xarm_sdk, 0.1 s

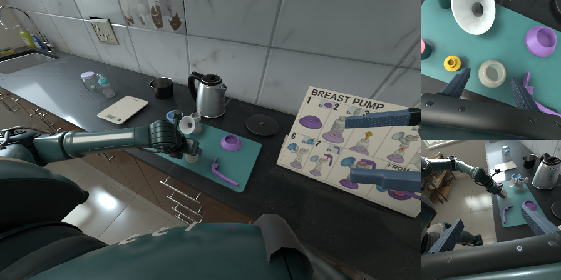R 336 -132 346, 12 88 -45, 99 -14 1, 110. L 450 229 75, 54 0 -84, 0 -100 1, 76. Base. Head 19 46. Camera 106 26 528, 66 23 -72, 33 -95 0
right.set_servo_cartesian([335.9, -131.8, 345.6, 178.9, -63.0, 83.2])
right.set_gripper_position(850)
left.set_servo_cartesian([450.4, 229.0, 75.0, 179.6, -32.9, 0.3])
left.set_gripper_position(586)
base.move(0.0, 0.0, 0.0)
head.move(19.0, 45.9)

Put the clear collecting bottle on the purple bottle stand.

right.set_servo_cartesian([335.9, -131.9, 345.5, 178.9, -63.0, 83.2])
left.set_servo_cartesian([460.3, 228.4, 60.1, 179.4, -33.1, 0.3])
base.move(-0.1, 0.1, 0.0)
